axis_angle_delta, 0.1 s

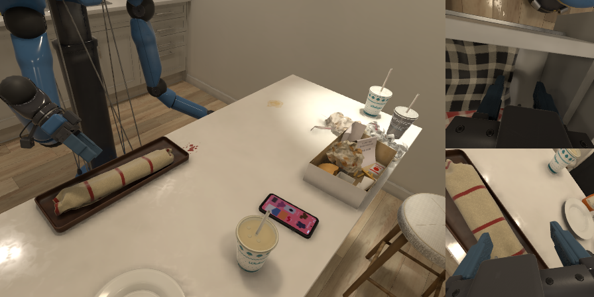R 586 -291 1049, 70 35 -62, 71 -43 56, 94. L 257 455 493, -18 0 -98, -98 0 18, 48. Base. Camera 1198 -504 1560, -50 60 -63, 72 69 9

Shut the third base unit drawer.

left position: -0.2 -0.1 1.4
base: 0.0 0.0 0.0
